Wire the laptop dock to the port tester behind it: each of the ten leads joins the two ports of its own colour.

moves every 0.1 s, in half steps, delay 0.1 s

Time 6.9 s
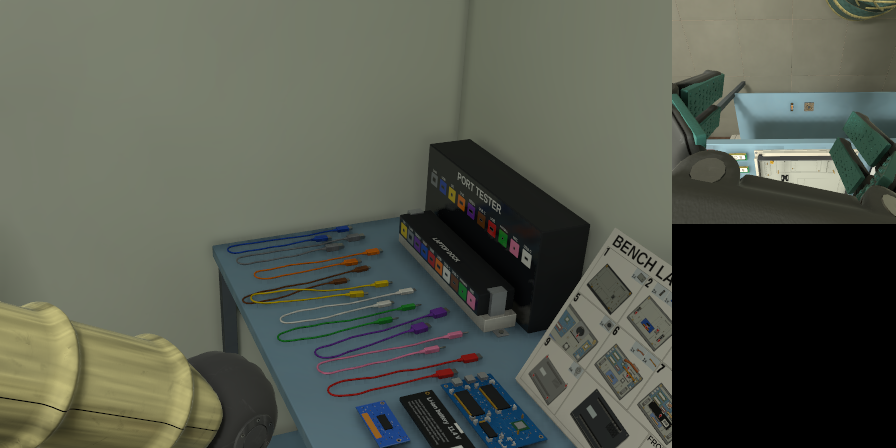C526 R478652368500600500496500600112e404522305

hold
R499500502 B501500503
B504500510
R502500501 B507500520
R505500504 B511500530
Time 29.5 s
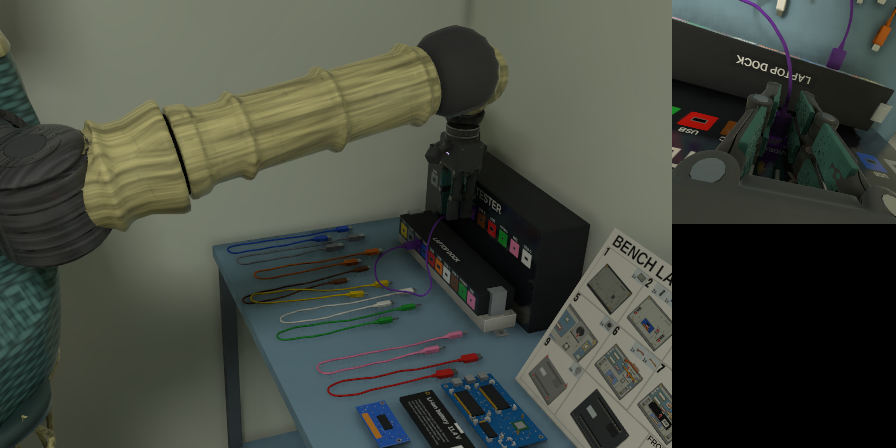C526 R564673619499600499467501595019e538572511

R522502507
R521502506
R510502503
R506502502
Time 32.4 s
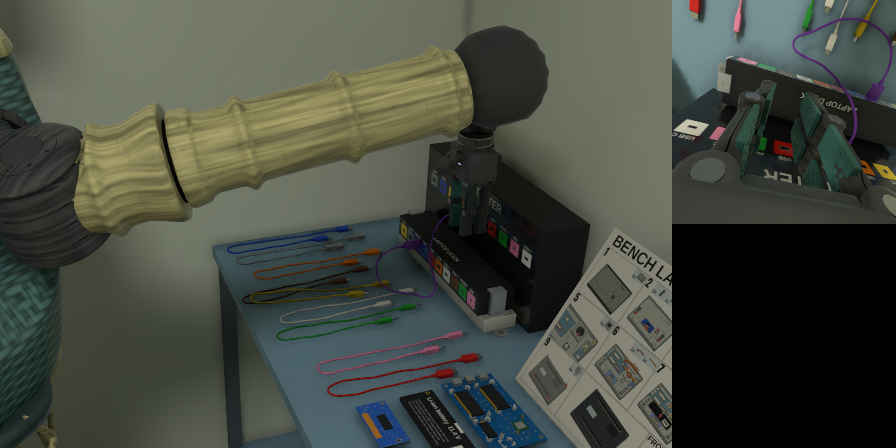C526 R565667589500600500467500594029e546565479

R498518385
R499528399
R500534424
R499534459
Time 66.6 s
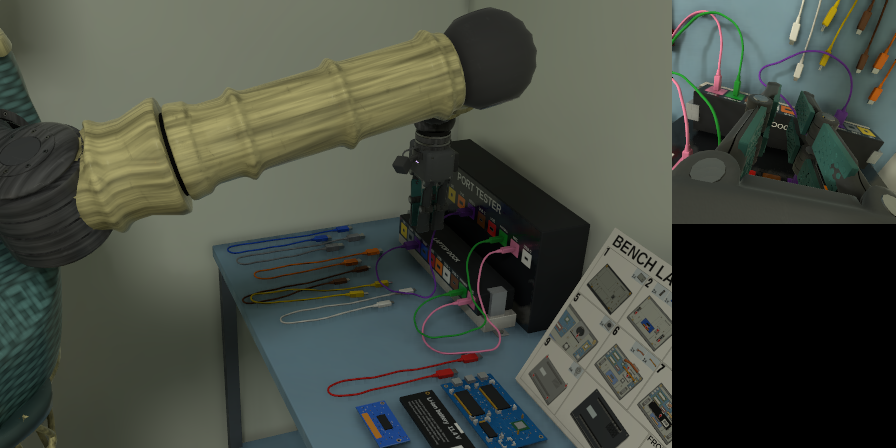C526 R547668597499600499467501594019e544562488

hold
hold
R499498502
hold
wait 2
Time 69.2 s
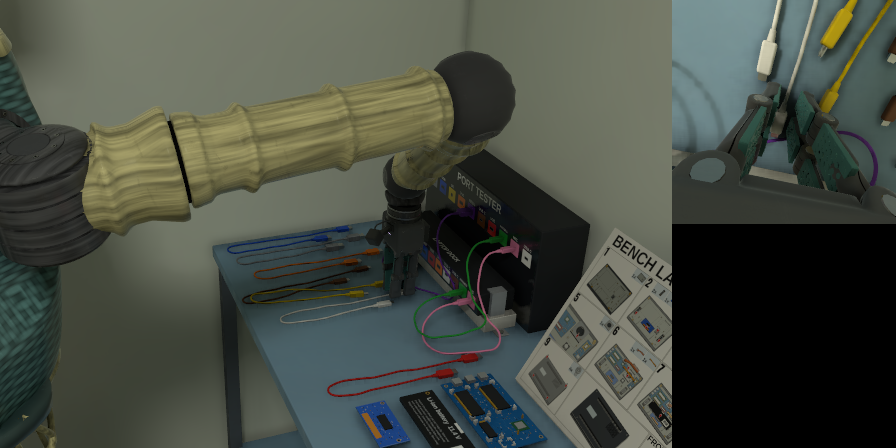C526 R536706600499600499467500594019e542578503

hold
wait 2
R498500499
hold
hold
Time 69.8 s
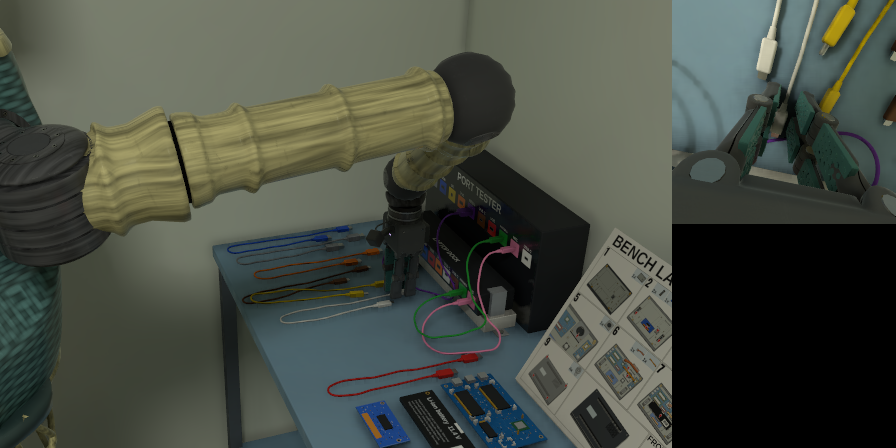C526 R536706600499600499467500594019e542579503

hold
R500500500501500498481
hold
hold
hold
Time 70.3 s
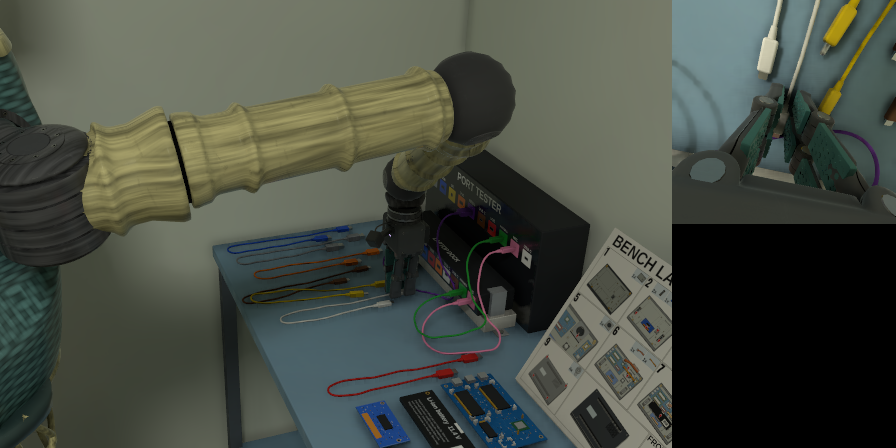C526 R536706600500600500467500594012e542578503

R496494499
R492484497
R476480492
R451484482
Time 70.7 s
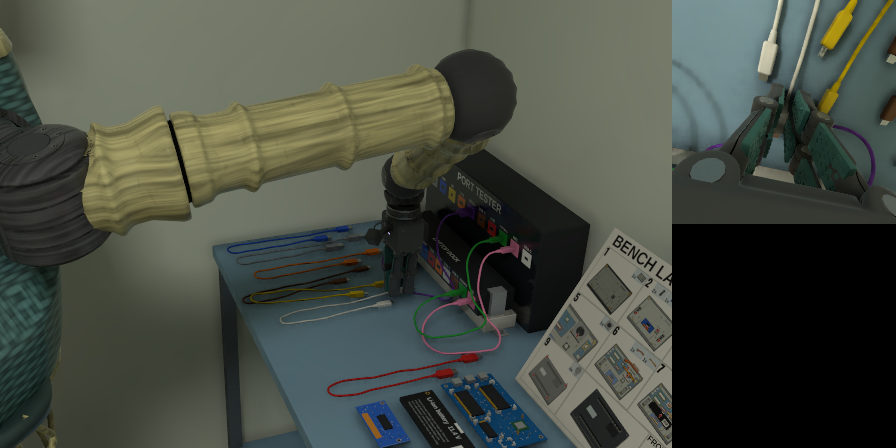C526 R535705599500600500467500594012e542577502

R433484476
R427480474497500500500
R440462477
R467440484499500502500
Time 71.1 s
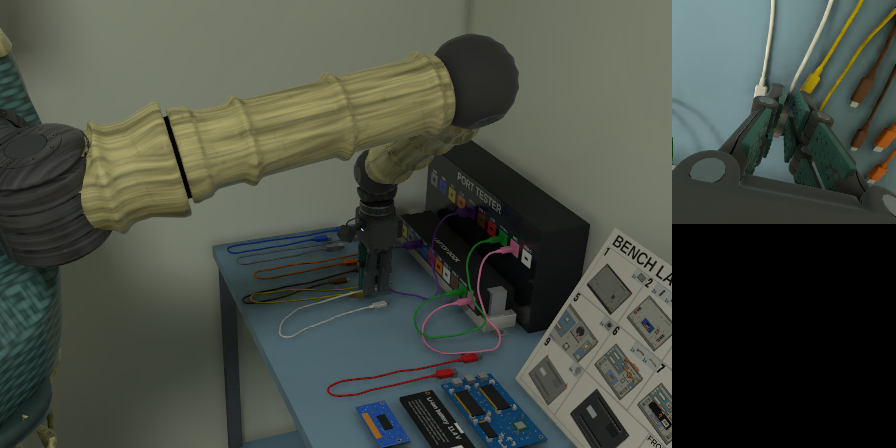C526 R521700594500600499467501594012e542572501

R502428491
R534436488
R566456483
R595482477
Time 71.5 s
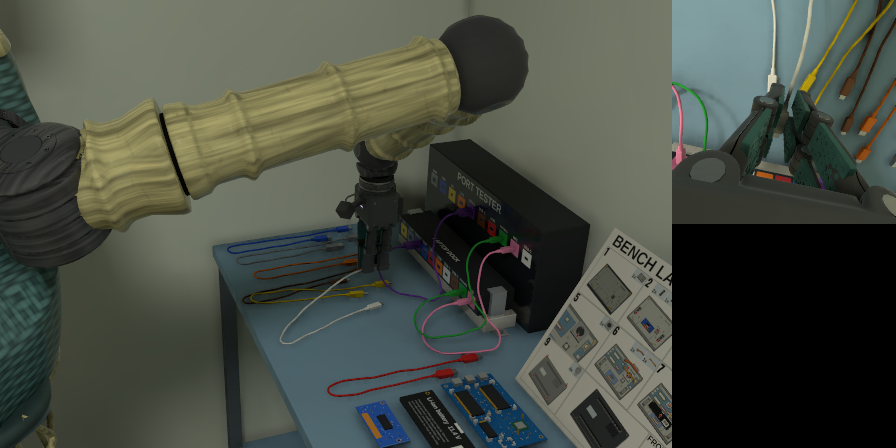C526 R524687591499600500467500594012e543565494

R609498473
R606502473
R585510477
R554524486
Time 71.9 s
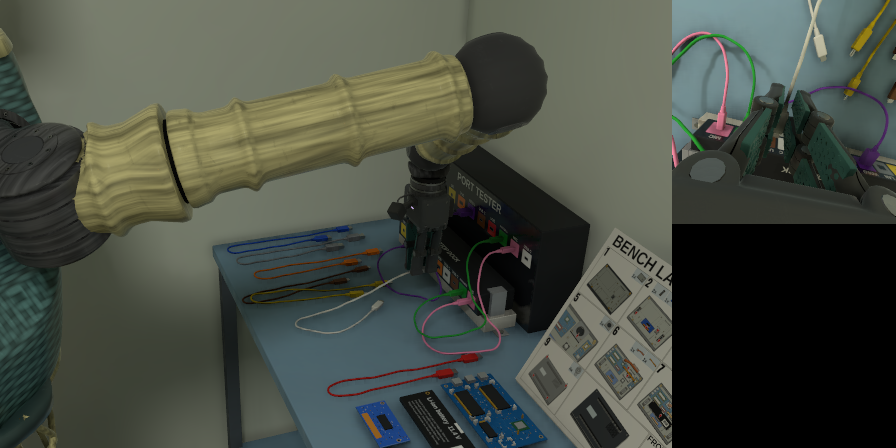C526 R547686585499600499467500594012e546567483

R524530505
R498524529
R486514545
R482508549
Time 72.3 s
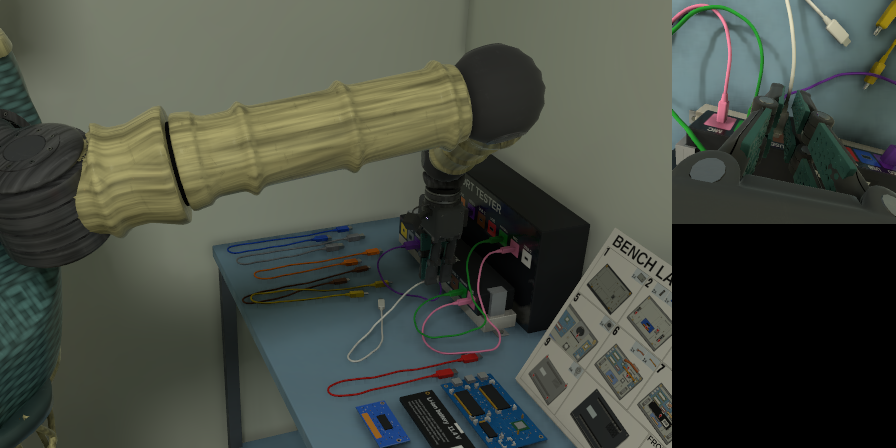C526 R551692588499600499467501594012e546571485

R485508539
R493518520
R500518507
hold
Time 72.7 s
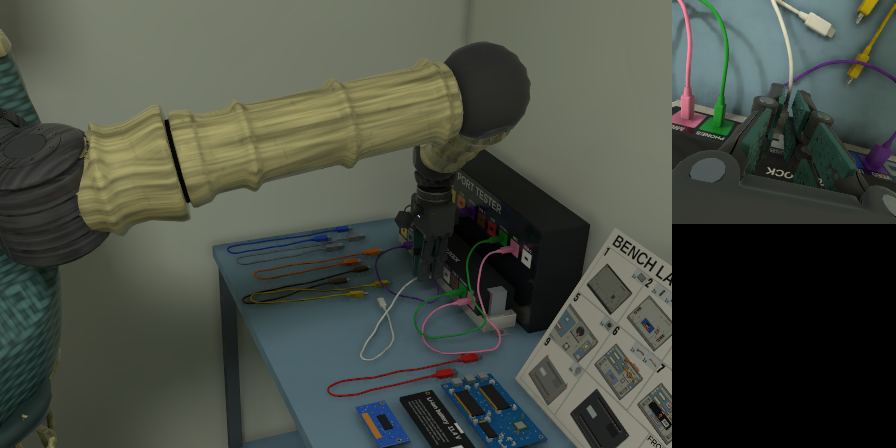C526 R549695595499600499467501594012e544573494

hold
hold
hold
hold
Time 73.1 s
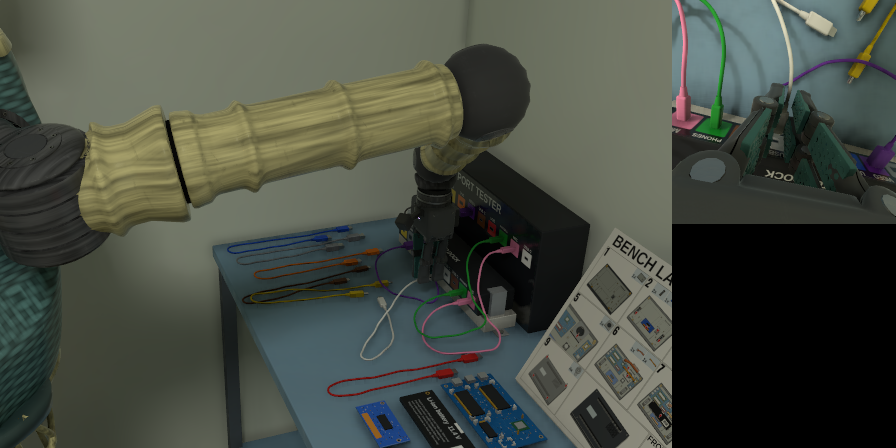C526 R549695595499600499467501594012e545574494

R504500501
R508500503
R512500504
R515498507
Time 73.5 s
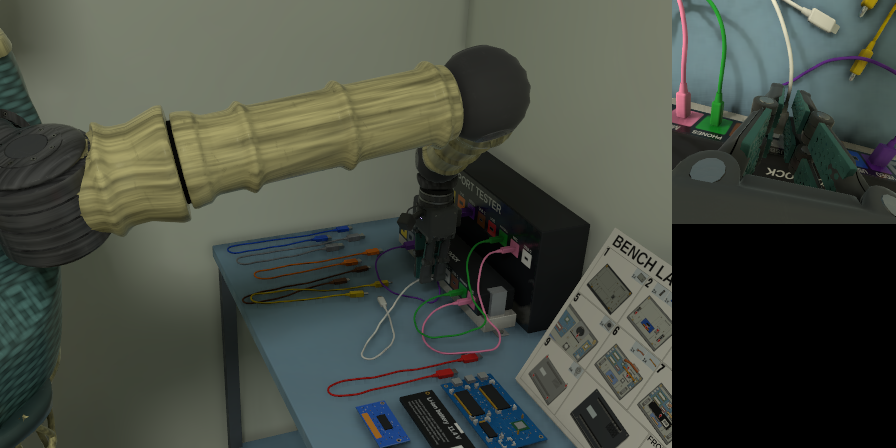C526 R550695595499600499467500594012e544574494

R515498507
R518500506
R518500506
hold
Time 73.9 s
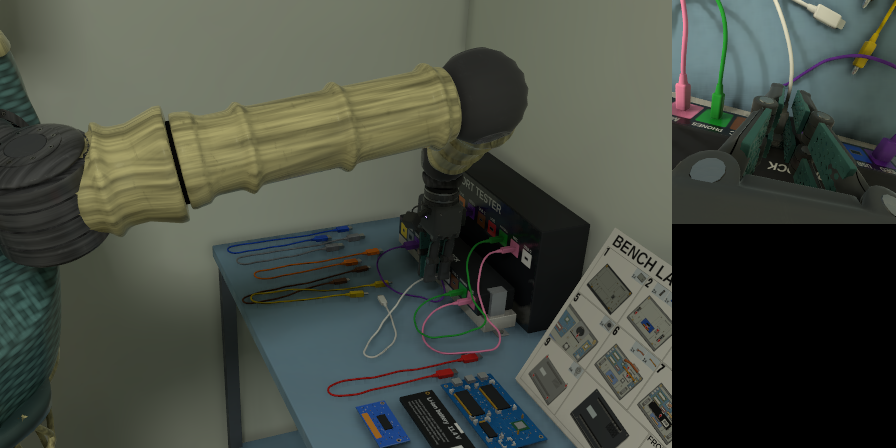C526 R552695596498600499467501594012e544575495

R510500503
R504500501
R500500500
R498500499
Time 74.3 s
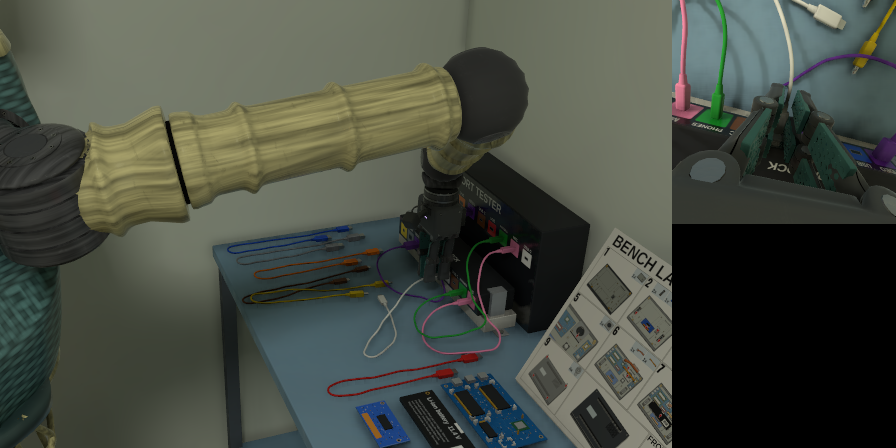C526 R552695596499600499467500594012e544575495

hold
hold
R498498499500502500510
R498498499500502500505
hold
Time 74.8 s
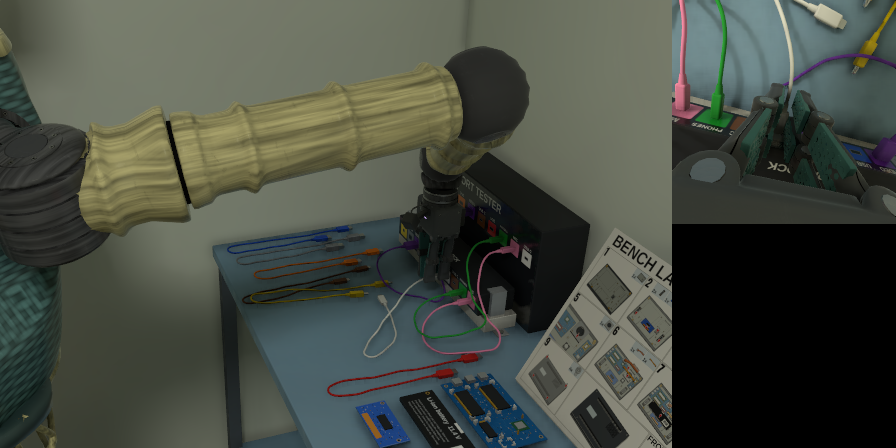C526 R552695596499600500467500594012e544575494

hold
hold
hold
R499494502
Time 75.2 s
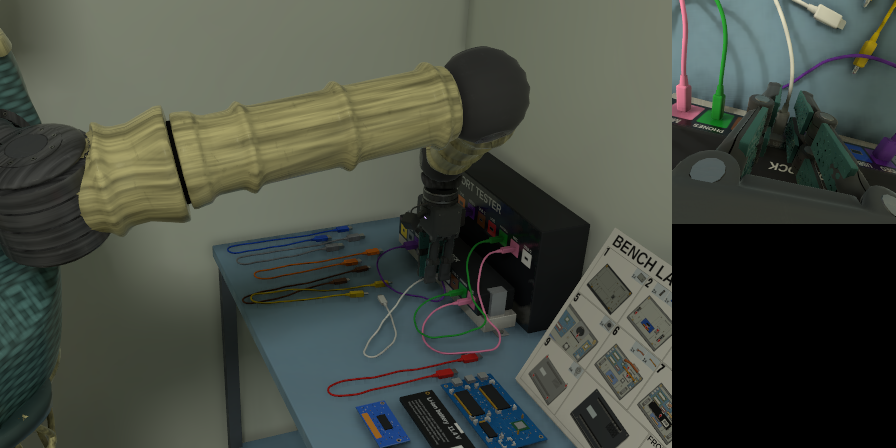C526 R552695596499600499467500595017e544574494

R499482502
R498460499
R498434499
R499416502
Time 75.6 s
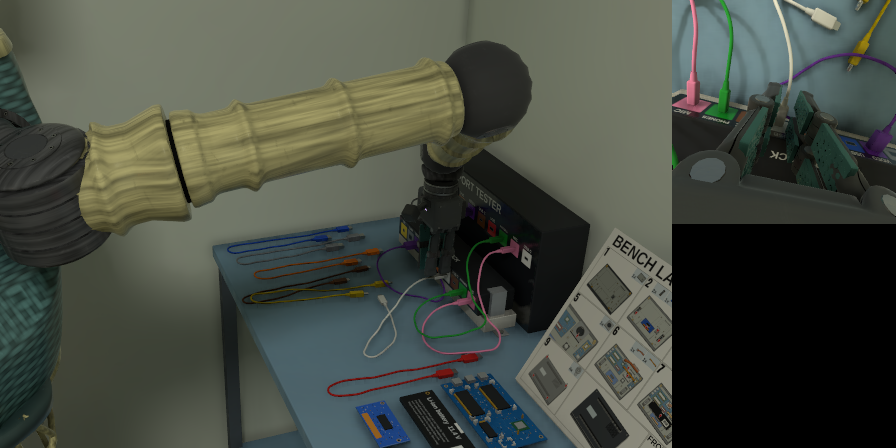C526 R552690596499600499467500595017e545572493

R499412502
R499428502
R499450502
R500474500
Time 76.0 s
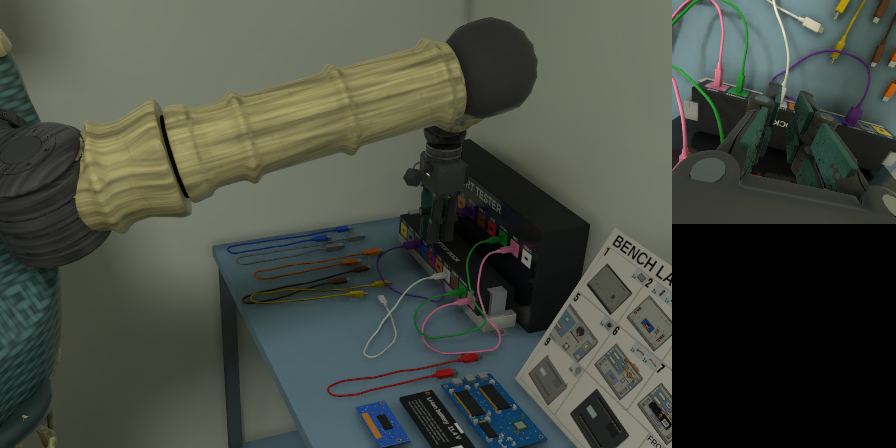C526 R552673596499600500467500595017e544564488

hold
hold
hold
R498498499500498500500
hold
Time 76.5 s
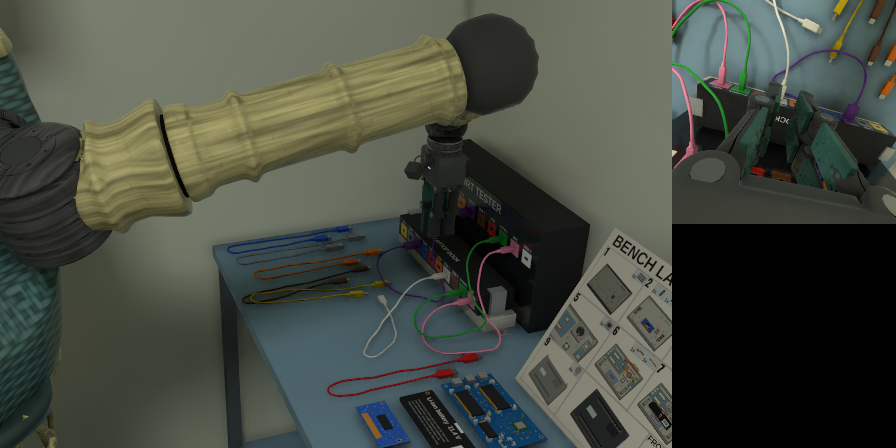C526 R552671596499600500467500595017e544563488

hold
R490500500500490500540
R478498499500478500540
R460496492498458499540
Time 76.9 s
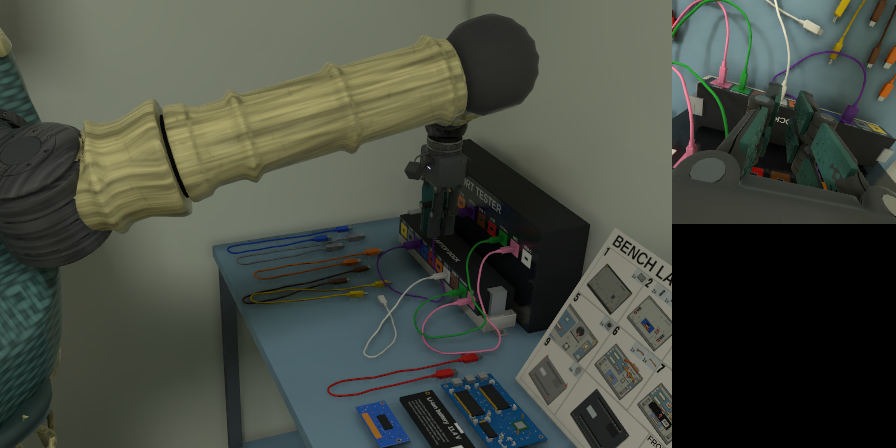C526 R551671596499600500464500593017e544563487

R443494489500438497540
R430492487500424500540
R425492486500416500540
R430494487500420500540
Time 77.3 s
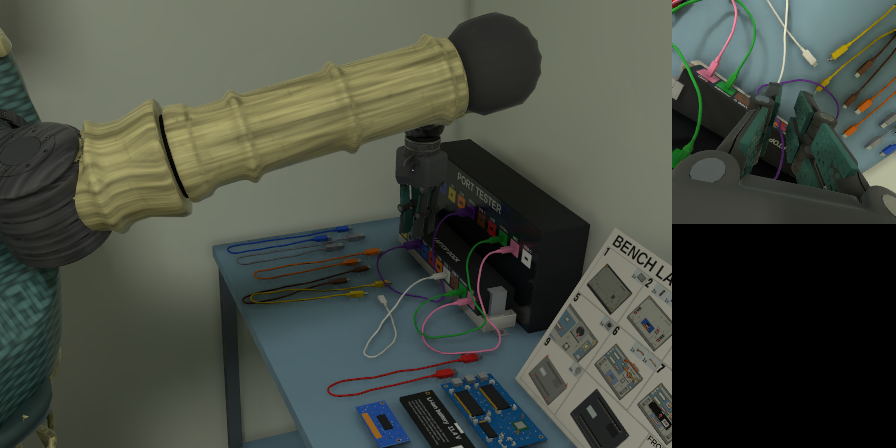C526 R540670594500600499428500570018e544562485

R437494490500430500540
R453494492499448502527
R472496494499468502500
R487498497500486500500
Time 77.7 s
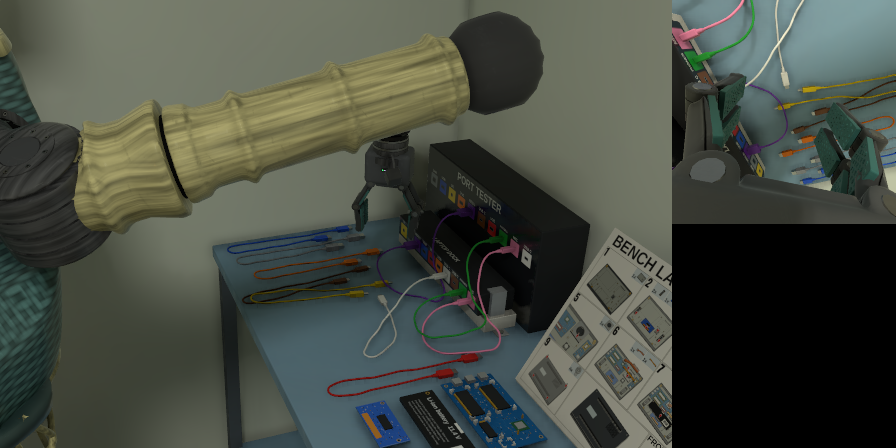C526 R527668591500600499403501525085e545562484

R496500499
hold
hold
R503500487500498500460
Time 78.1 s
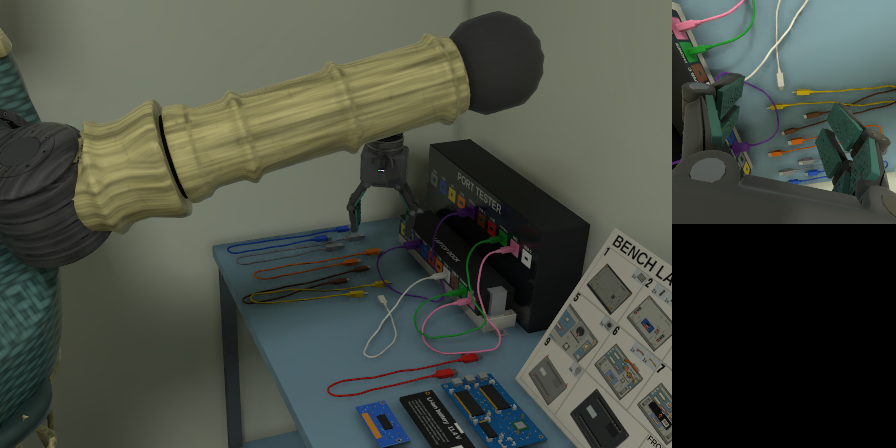C526 R526668591500600499402501519085e545562484

R509500469500496500460
R519498436499492502460
R525500411499486502462
R528508401500484500500
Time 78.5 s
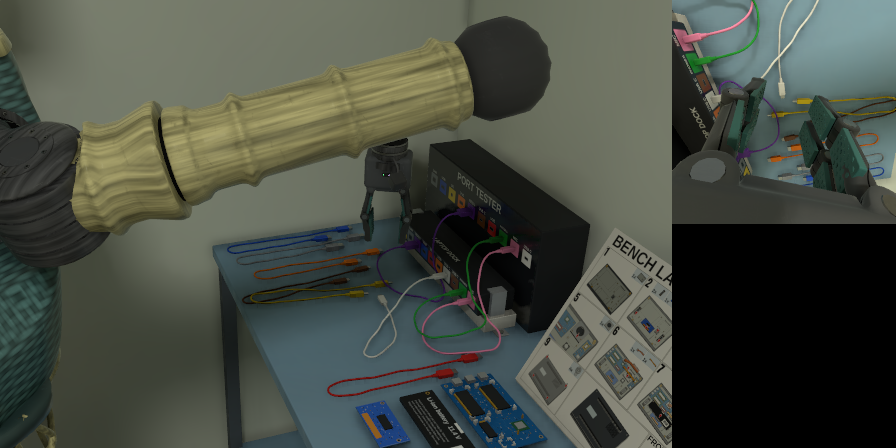C526 R528668584500600499401500515041e546562476

R525522405500486500500
R517556432499490502500
R510588464499494502500
R503614490
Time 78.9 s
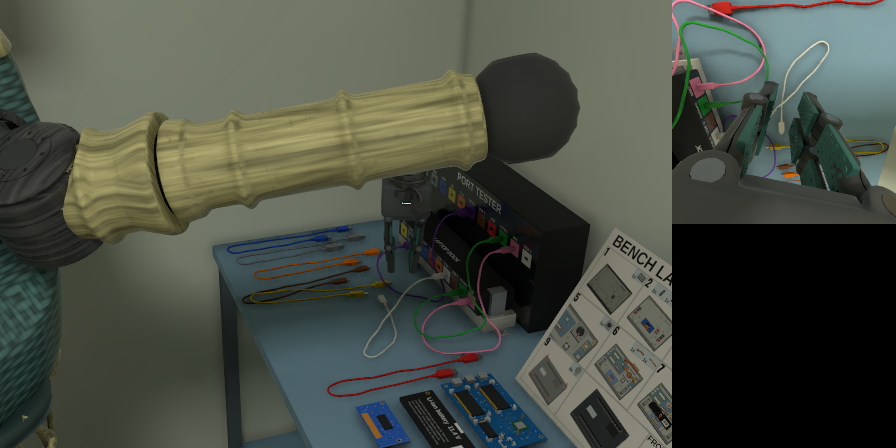C526 R533674565499600500400499505025e548567457

R500620500
R497602500
R495578504501500498500e503534532
R493544520501496498500e500524536
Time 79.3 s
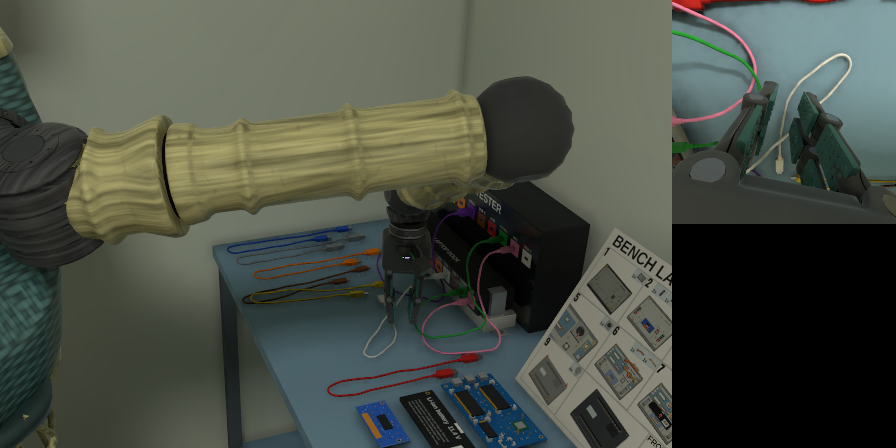C526 R533699563499600499400499504025e549575465

R490518536501492498500
R490502550501490498500
R485500552500490500500
R488500551500492500500
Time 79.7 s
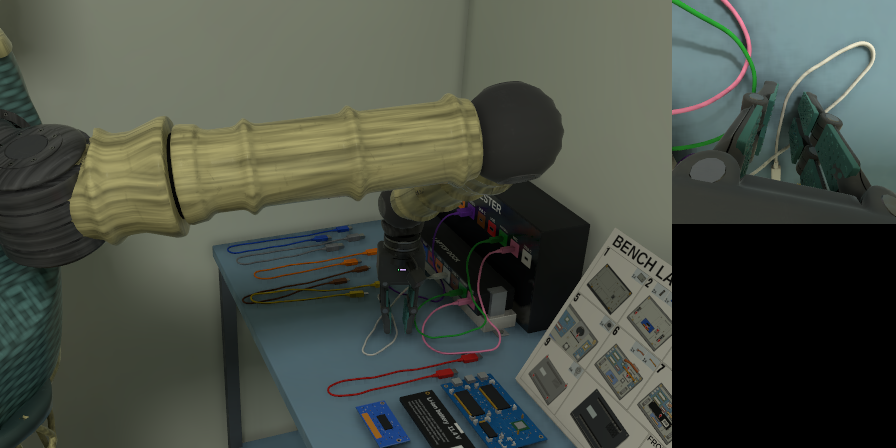C526 R532705570500600499400500499025e549578474

R488502551500492500500
R488500551500492500500
R488502551500492500500
R489504544
